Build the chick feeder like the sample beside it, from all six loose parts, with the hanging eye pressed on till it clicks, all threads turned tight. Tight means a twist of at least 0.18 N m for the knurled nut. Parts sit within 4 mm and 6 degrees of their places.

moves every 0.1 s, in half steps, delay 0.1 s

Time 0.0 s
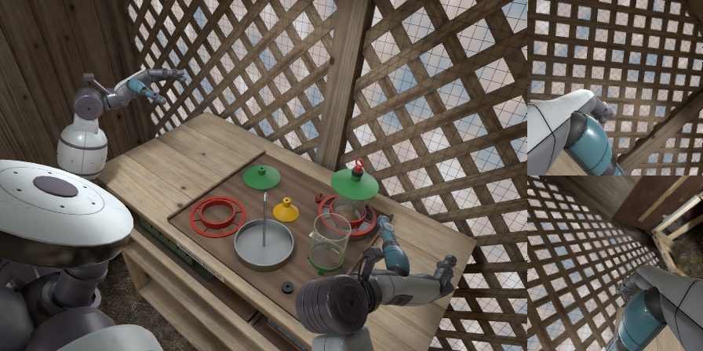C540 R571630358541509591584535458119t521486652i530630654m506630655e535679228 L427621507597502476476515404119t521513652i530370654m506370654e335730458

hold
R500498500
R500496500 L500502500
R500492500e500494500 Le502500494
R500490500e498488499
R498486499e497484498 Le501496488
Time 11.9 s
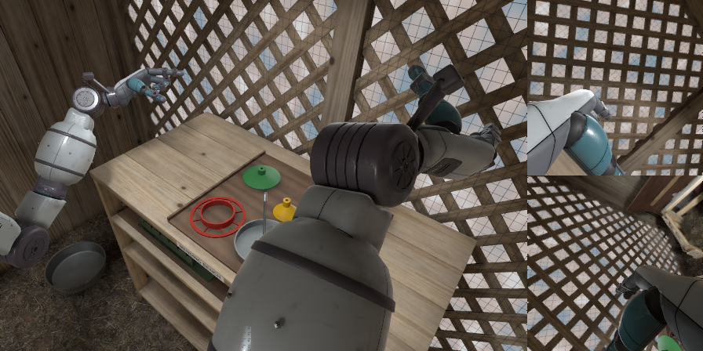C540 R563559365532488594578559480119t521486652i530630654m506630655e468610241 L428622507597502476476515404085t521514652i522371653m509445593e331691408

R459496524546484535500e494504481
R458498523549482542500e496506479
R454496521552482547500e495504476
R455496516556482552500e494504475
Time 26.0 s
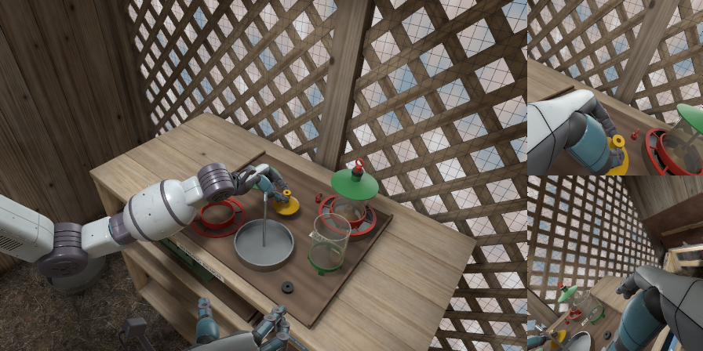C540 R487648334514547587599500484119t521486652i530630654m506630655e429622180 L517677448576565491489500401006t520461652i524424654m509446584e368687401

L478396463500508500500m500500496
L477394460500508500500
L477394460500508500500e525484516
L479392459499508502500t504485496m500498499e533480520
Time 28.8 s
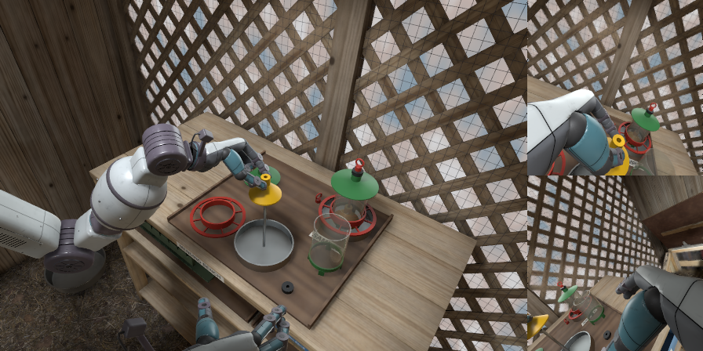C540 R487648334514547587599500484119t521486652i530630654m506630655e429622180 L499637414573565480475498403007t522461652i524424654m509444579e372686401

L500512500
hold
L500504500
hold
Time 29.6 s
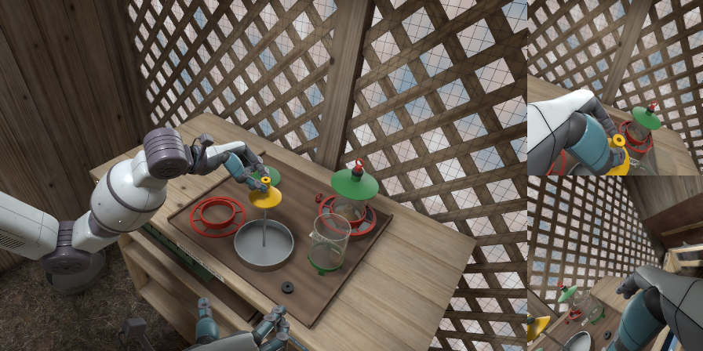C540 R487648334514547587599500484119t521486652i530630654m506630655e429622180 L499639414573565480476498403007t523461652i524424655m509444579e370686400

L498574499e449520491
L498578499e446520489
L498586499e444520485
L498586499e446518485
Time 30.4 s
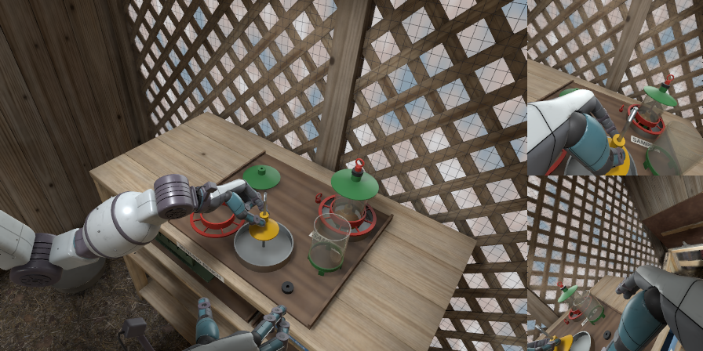C540 R487648334514547587599500484119t521486652i530630654m506630655e429622180 L499674414573565480475498403007t523461653i525424655m509444579e349694395

L498568499e470508487
L498556499e476506489
L498542499
L498532499
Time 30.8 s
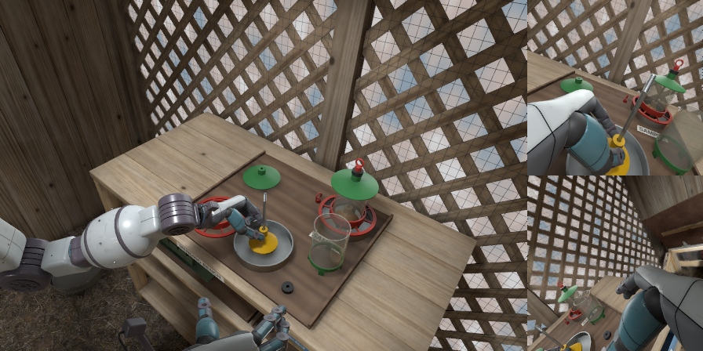C540 R487648334514547587599500484119t521486652i530630654m506630655e429622180 L499686414573565480475498403007t522461652i525424655m509444579e344695392

L498516499
hold
L500500500
hold
Lt502489497i501512496
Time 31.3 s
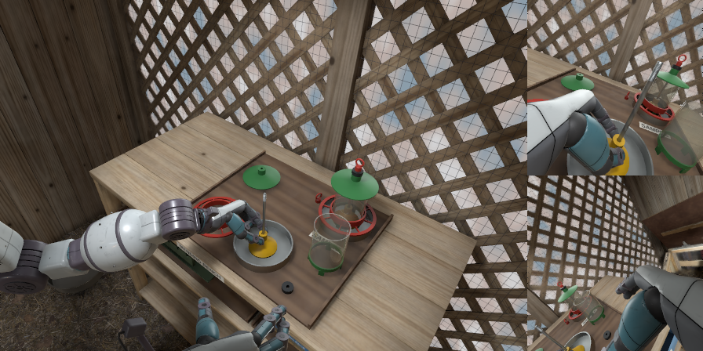C540 R487648334514547587599500484119t521486652i530630654m506630655e429622180 L498689414573565480475498403007t522461652i525424655m509444579e343695392

L500498500t501496499i500504499
Lt500501500i500499500
L500498500
Lt500501500
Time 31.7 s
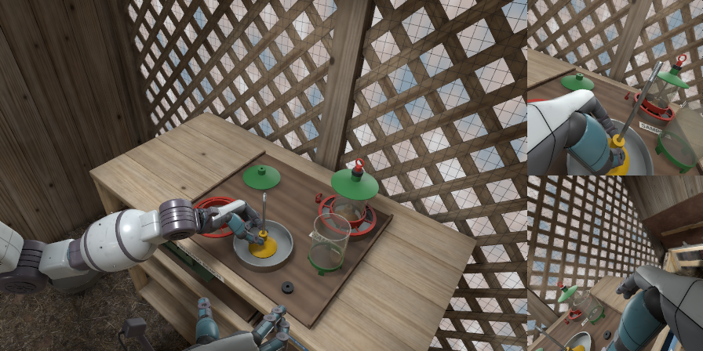C540 R487648334514547587599500484119t521486652i530630654m506630655e429622180 L498688414573565480475498403009t522462653i524422655m509444579e344695392

Li500499500
Lt501503500i500497500
Lt500507500i499492500m500501504
Lt500511501i498490500m500502508
Lt500512501i498488500m500502509
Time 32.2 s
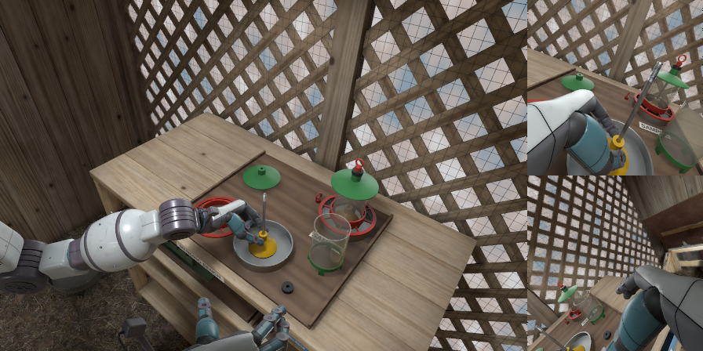C540 R487648334514547587599500484119t521486652i530630654m506630655e429622180 L498688414573565480475498403017t522467653i524416655m509445581e344695392

Lt500512500i498489500m500501508
Lt500512500i499489500m500500506
Lt500512500i500489500
Lt500512500i500489500
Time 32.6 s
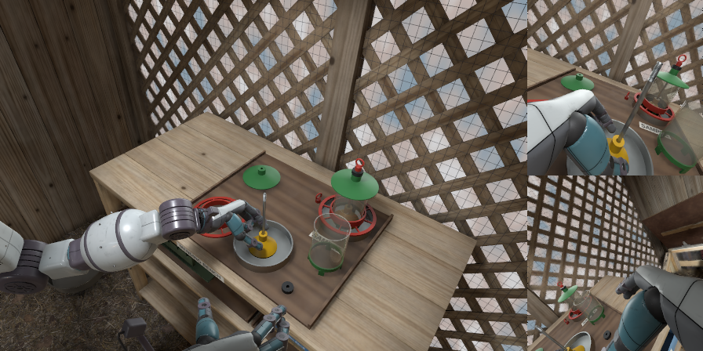C540 R487648334514547587599500484119t521486652i530630654m506630655e429622180 L498688414573565480475498403035t522480653i522404655m509446591e344695392

Lt500511500i500489500
Lt500511500i500489500m500500501
Lt500511500i500489500
Lt500512500i500489500
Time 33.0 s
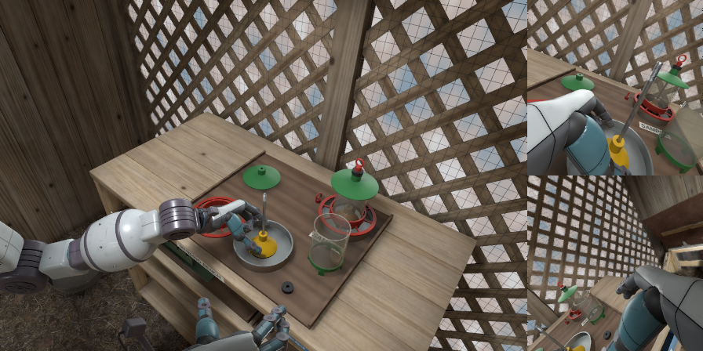C540 R487648334514547587599500484119t521486652i530630654m506630655e429622180 L498688414573565480475498403059t521496653i522388655m509446593e344695392

Lt500511499i500489499
Lt500511498i500490498
Lt500508499i500493498
hold
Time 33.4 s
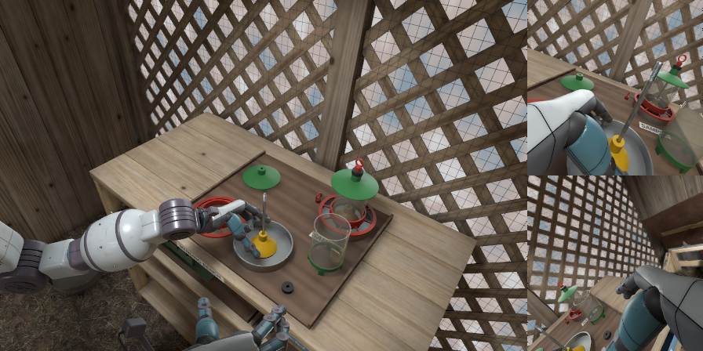C540 R487648334514547587599500484119t521486652i530630654m506630655e429622180 L498688414573565480475498403078t521509653i521375654m509446593e344695392

hold
Li500499500
hold
hold
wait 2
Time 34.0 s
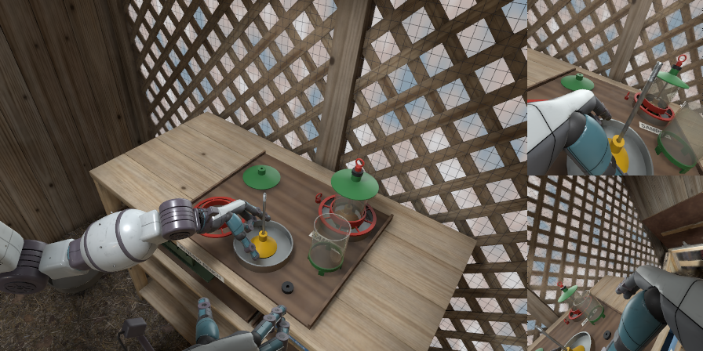C540 R487648334514547587599500484119t521486652i530630654m506630655e429622180 L498688414573565480475498403085t521514652i521370653m509446593e344695392

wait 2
L497496500
L485486504
L467474510
L447464520500498503500
L433458529499494504500e463496522
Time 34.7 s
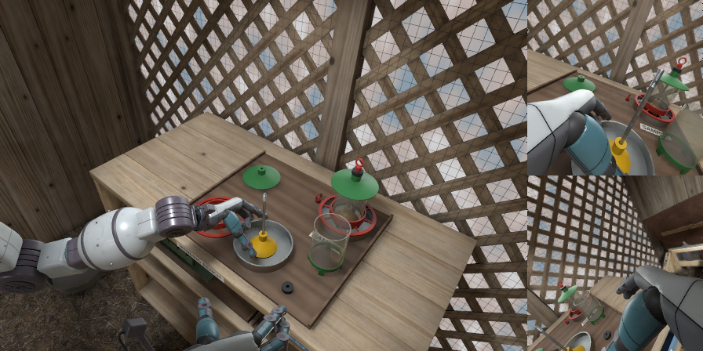C540 R488648334514547587599500484119t521486652i530630654m506630655e429622180 L494685415573566480476498403085t521514652i521370653m509446593e340695393

L423462539500490507500e459496521
L418470546501488508500e454496518
L414478551503486510500e454498515
L416484552503484510500e454496515
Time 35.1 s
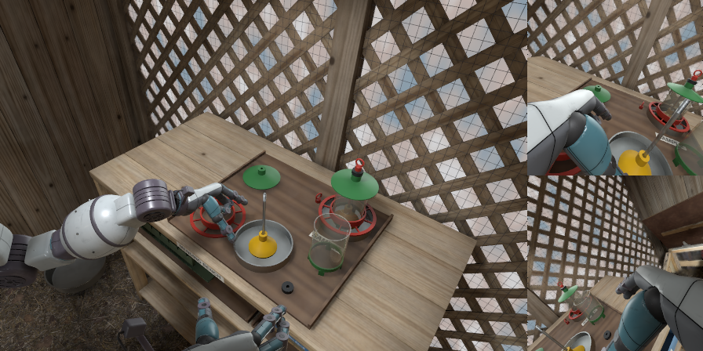C540 R487648334514547587599500484119t521486652i530630654m506630655e429622180 L478678424571569486483498402085t521514652i521370653m509446593e330694397

L416494555503484510500
L421498558503486510500
L428512559503486510500
L441524555503488510500e454492511
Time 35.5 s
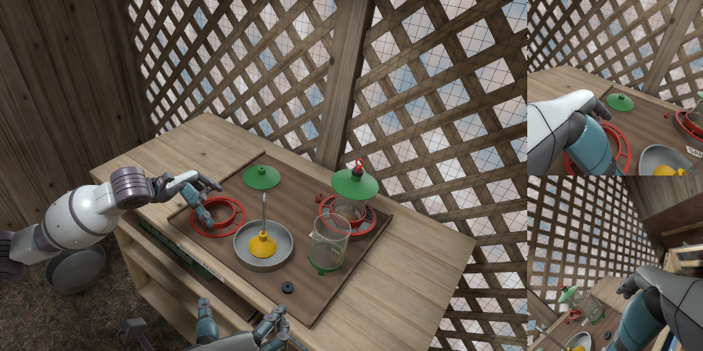C540 R487648334514547587599500484119t521486652i530630654m506630655e429622180 L463676434568573494492498400085t521514652i521370653m509446593e322694399

L462536547502490507500e466494509
L482544537501492506500e479498502
L503548522e498502493
L517538510500496503500e510502493
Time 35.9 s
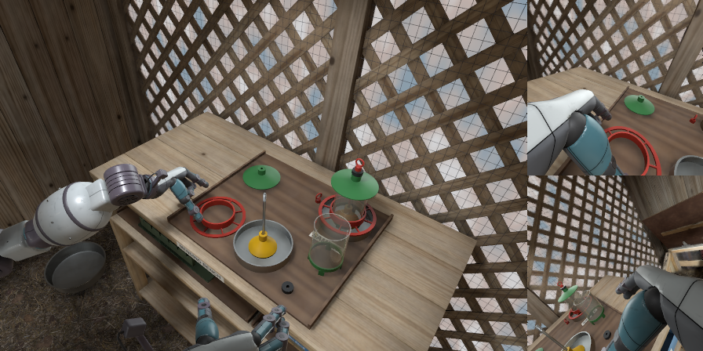C540 R487649334514547587599500484119t521486652i530630654m506630655e429623180 L454683444565576499499499400085t521514652i521370653m509446593e315693400

L516524502e512502494
hold
hold
hold
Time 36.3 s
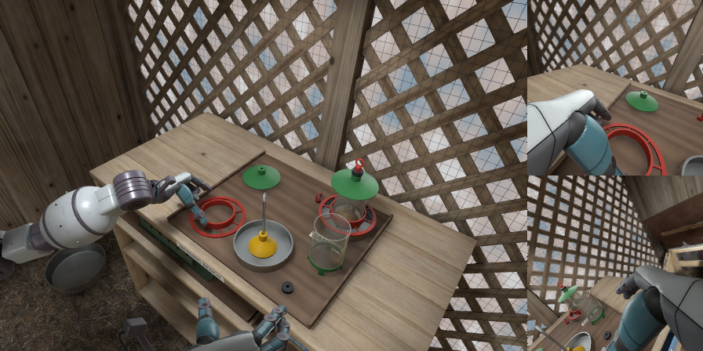C540 R488648334514547587599500484119t521486652i530630654m506630655e429622180 L456689445564577500501499400085t521514652i521370653m509446593e316693399

L512512501
L522526501501500498500
L529532502
L527530500
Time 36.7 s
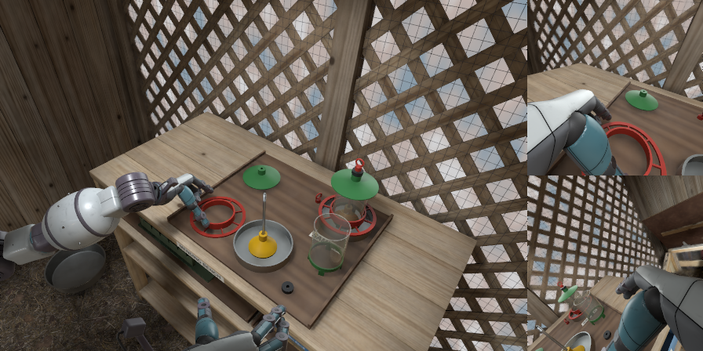C540 R487648334514547587599500484119t521486652i530630654m506630655e429622180 L458691445564577500501499400085t521514652i521370653m509446593e317693398

L524526501
L517524500
L510514500
hold
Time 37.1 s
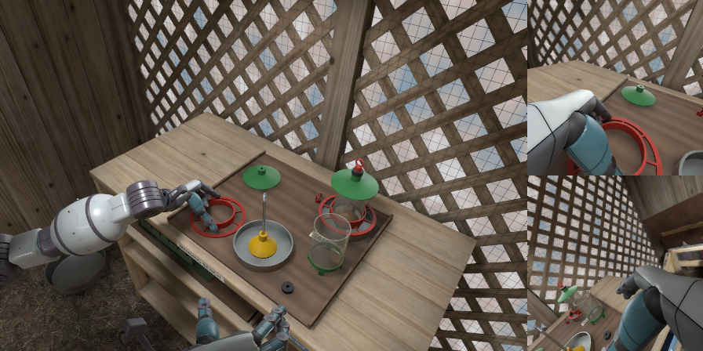C540 R487648334514547587599500484119t521486652i530630654m506630655e429622180 L463697445564577500501500400085t521514652i521370653m509446593e321694396

hold
hold
Lt500492501i500503501
Lt500490502i500505502
Li500504501
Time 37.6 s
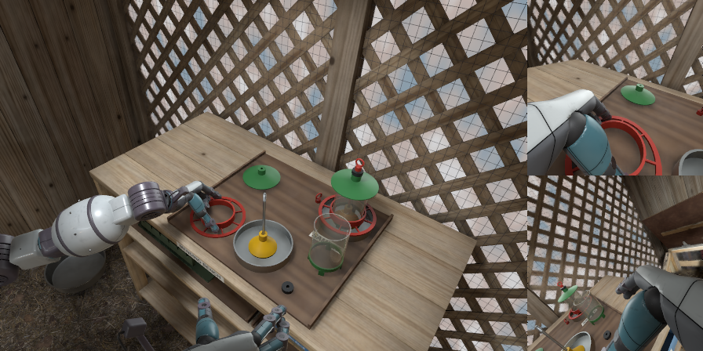C540 R487648334514547587599500484119t521486652i530630654m506630655e429622180 L464697445564576501501500400078t522507653i521373654m509446593e321694396

Lt500494500i500504501
Lt500497501i500502501
Lt500489502i500508502m500500497
Lt500482503i500514503m500501496
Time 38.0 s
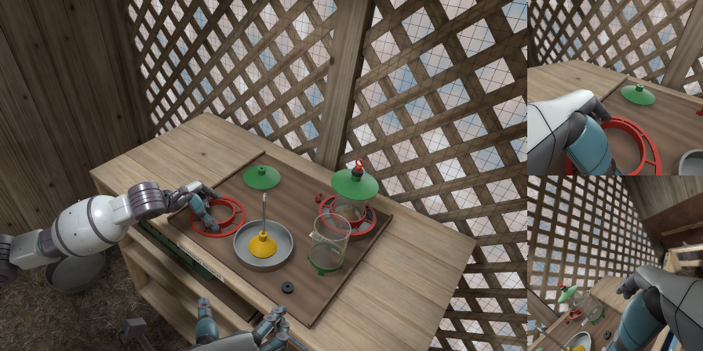C540 R487648334514547587599500484119t521486652i530630654m506630655e429622180 L464697445564576501501500400074t522505653i521377655m509446592e321694396

Lt500480502i500517503
L500488500m500500496e503498510
L500468500i501517503m500500496e508496516
L503440500500502500500m500500496e519496522
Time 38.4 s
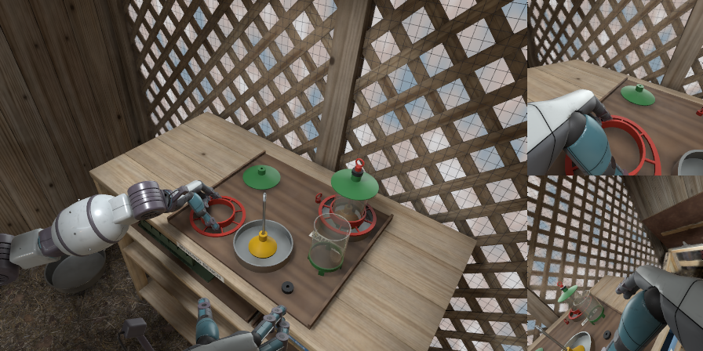C540 R487648334514547587599500484119t521486652i530630654m506630655e429622180 L464696445564576501501500400071t521503654i521378655m509446588e321694396

L504414498500504500500t501482502m500500496e531494528
L508400493502506501500e541490536
L513392490502508501500m500500496e553488540
L520390483499510502500e565486539
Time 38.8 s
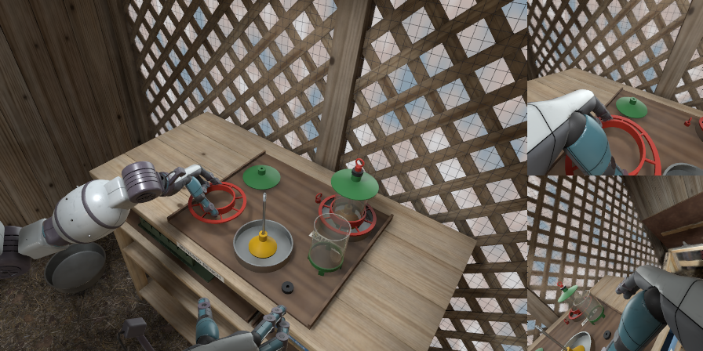C540 R487648334514547587599500484119t521486652i530630654m506630655e429622180 L465678444565576499498500400071t521504654i521378655m509446583e326693402

L524394478499510502500m500499497e575484537
L530390473500512500500e583480535
L532394471500512500500e589476535
L537398468499512502500m500499499e597474531
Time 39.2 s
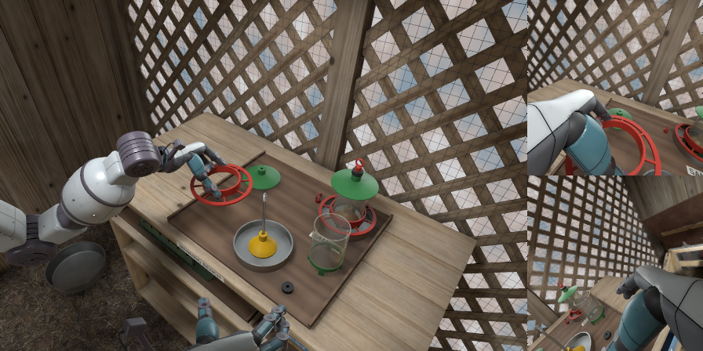C540 R487648334514547587599500484119t521486652i530630654m506630655e429622180 L470656439564577494491500400071t521504654i521378655m509445580e341690409

L545404464499510502500e605468524
L555416454500510500500e606468512
L565432444500510500500e603470500
L574454435498512499500e592474487
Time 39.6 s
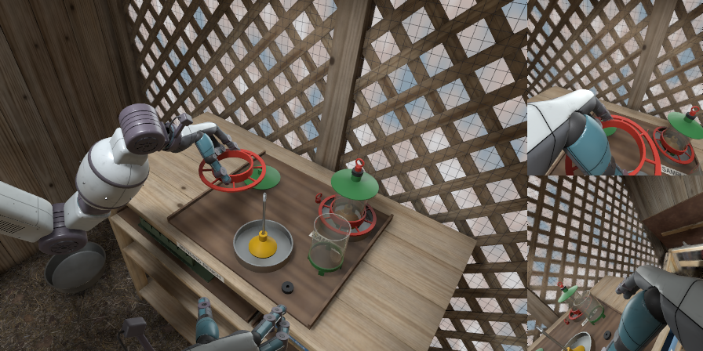C540 R487649334514547587599500484119t521486652i530630654m506630655e429623180 L481636429563577489483500402072t521504654i521378655m509445579e367682414

L577470431498510499500e581476476
L571496436498508499500e557486471
L558518446500506500500
L538544463500506500500
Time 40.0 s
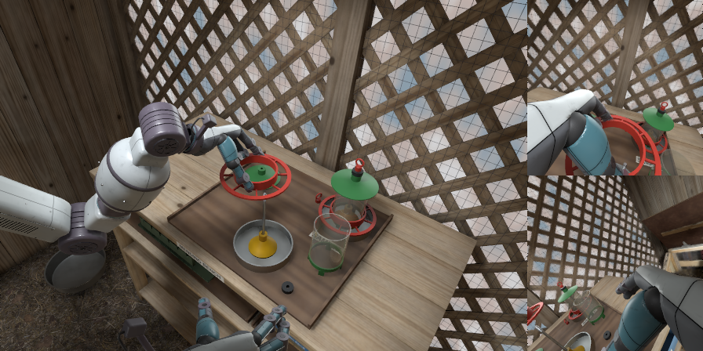C540 R488648334514547587599500484119t521486652i530630654m506630655e429622180 L495633417562577485477499403072t521504654i521378655m509445579e379679410

L519566482
L505584494e444530485
L498592499e436532489
L497594500e436528489
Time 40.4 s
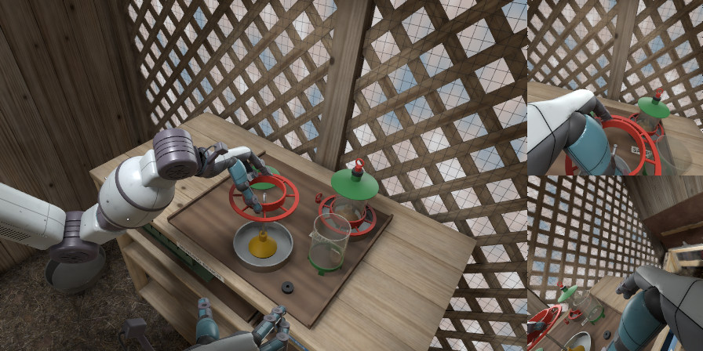C540 R487648334514547587599500484119t521486652i530630654m506630655e429622180 L499649413562577484475499403072t521504654i521378655m509445579e371684405

L500598500e437526487
L500594500e441522485
L498594499t502481502i500516503e444520485
L497592500e450518487
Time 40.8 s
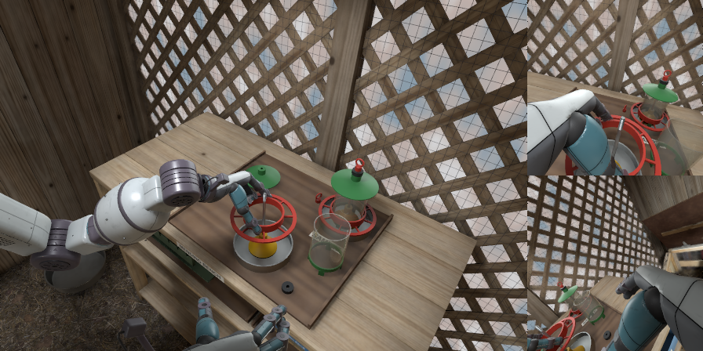C540 R487648334514547587599500484119t521486652i530630654m506630655e429622180 L499669413562577484475499403072t521504654i521378655m509445579e359689403

L500582500e458516489
L500570500e466512489
L500556500e474508491
L500536500
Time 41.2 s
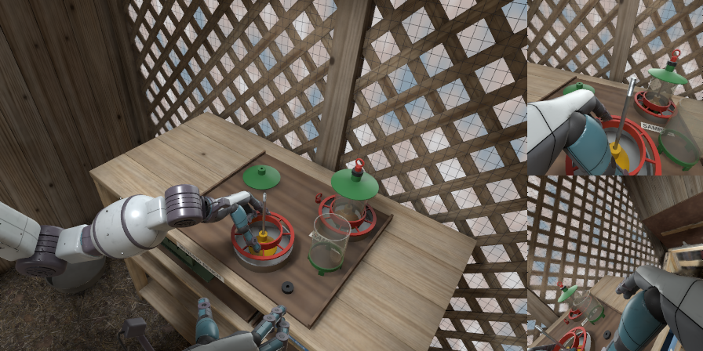C540 R487648334514547587599500484119t521486652i530630654m506630655e429622180 L499683413562577484475499403072t522504654i521378655m509445579e353691401

L498520499
hold
L500498500
hold
hold
